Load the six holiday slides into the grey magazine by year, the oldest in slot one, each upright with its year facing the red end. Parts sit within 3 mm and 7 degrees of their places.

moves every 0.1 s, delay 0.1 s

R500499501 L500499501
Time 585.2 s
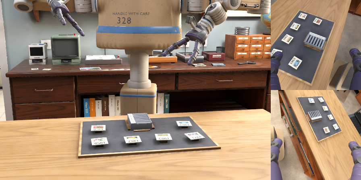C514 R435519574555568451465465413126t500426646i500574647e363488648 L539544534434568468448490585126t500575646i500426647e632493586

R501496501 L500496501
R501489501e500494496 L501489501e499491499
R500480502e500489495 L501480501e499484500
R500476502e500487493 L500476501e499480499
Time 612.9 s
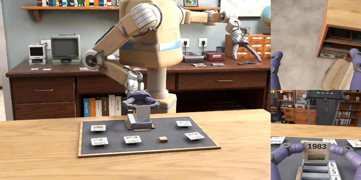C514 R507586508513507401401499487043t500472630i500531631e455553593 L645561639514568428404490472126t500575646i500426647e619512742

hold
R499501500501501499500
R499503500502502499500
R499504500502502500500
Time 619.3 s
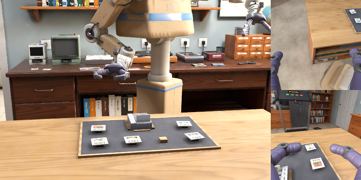C514 R474562524481508402402500519049t500467631i500533632e453526620 L645529610492568427401490502126t500575646i500426647e650478715

Rt500479514i500522514
Rt500470514i500534514
Rt500472508i500528508
Rt500480502i500519502
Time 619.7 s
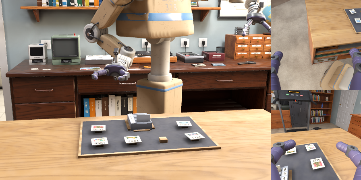C514 R474562524481508402402500519090t500447645i500554645e453526620 L645529610492568427401490501126t500575646i500426647e650478715

Rt500488499i500509499
hold
Ri500502500
hold
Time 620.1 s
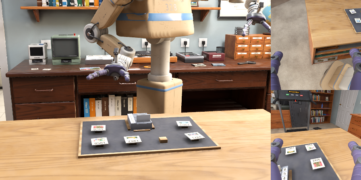C514 R474562524481508402402500519126t500426646i500573647e453526620 L645529610492568427401490501126t500575646i500426647e650478715

R498501497501501500500t500509500i500490500
R499505488505502499500t500513500i500488500
R499512479510503499500t500512500i500489500
R499522470517504500500t500509500i500489500
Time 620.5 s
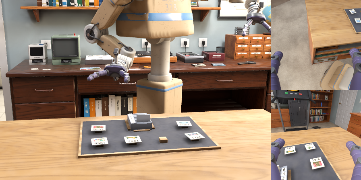C514 R474563522479511403402500521116t500433646i500566647e454527619 L645529610492568427401490501126t500575646i500426647e650478715

R498529465521505502500t500506500i500489500
R499530466524504502500t500505500i500489500
R499529469525503502500t500505500i500489500
R498526472526502502500t500506500i500489500
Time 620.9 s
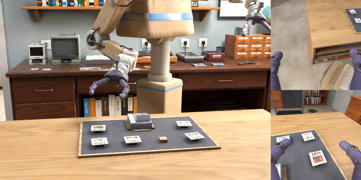C514 R474575509473536411404491526093t500443646i500553647e457535608 L645529610492568427401490501126t500575646i500426647e650478715

R497523476527502502500t500507500i500491500
R496521479528501501500t500508500i500496500e509512455
R497518482529500499500t500508500i500497500e506507454
R495514485530500498500t500501500i500499500e511506459
